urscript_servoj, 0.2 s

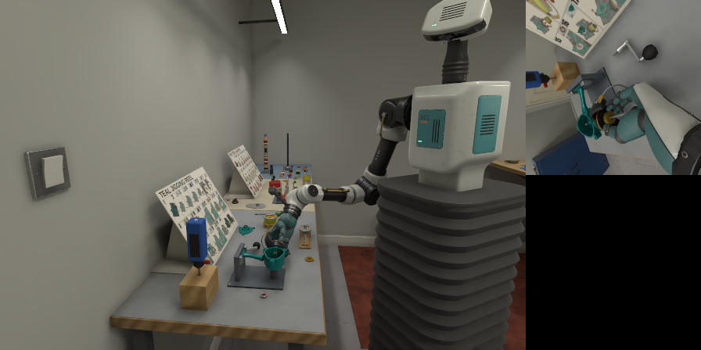R joints -5 22 108 54 -55 95, 472 -201 871, 43 89 -12, 50 -35 -80, 23, tips 15 27 124, 24 65 126, 6 66 125, -10 41 63, -21 39 57. Torso joints 390. Base. Camera 852 628 1300, -37 -91 -21, -92 38 -2
servoj([-0.0931, 0.3822, 1.8890, 0.9350, -0.9534, 1.6519])
rq_move(193)
set_thumb([0.015, 0.027, 0.124])
set_index([0.024, 0.065, 0.126])
set_middle([0.006, 0.066, 0.125])
set_ring([-0.010, 0.041, 0.063])
set_little([-0.021, 0.039, 0.057])
set_torso([0.390])
set_base([0.000, 0.000, 0.0000])

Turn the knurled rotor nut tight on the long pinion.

servoj([-0.1655, 0.3189, 1.8999, 0.8465, -0.7071, 1.3920])
rq_move(238)
set_thumb([0.015, 0.030, 0.124])
set_index([0.024, 0.063, 0.125])
set_middle([0.006, 0.063, 0.125])
set_ring([-0.010, 0.041, 0.066])
set_little([-0.021, 0.039, 0.060])
set_base([0.000, 0.000, -0.0004])
